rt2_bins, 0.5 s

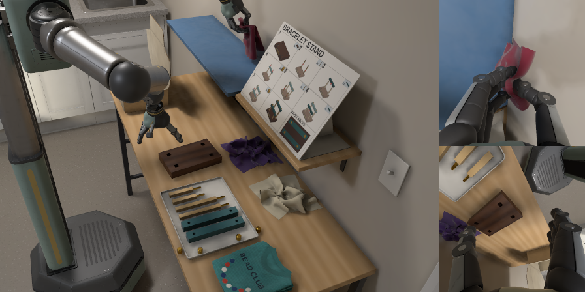R 360 -248 206, 13 22 -97, -88 48 0, 126, tips 0 -76 145, 23 74 147, 0 74 147, -23 74 147. L 808 19 472, 53 0 -85, 85 0 53, 1, tips 0 9 144, 23 0 145, 0 -10 147, -23 2 144. Base. Camera 67 -1433 1113, 32 72 -61, 92 -39 3

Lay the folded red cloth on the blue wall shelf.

0 128 128 128 128 128 128 0 128 128 128 128 128 128 128 128 128 128 128 128 113 128 112 129 122 128 255 128 128 128 128 128 128 128 128 128 128 128 128 128 128 128
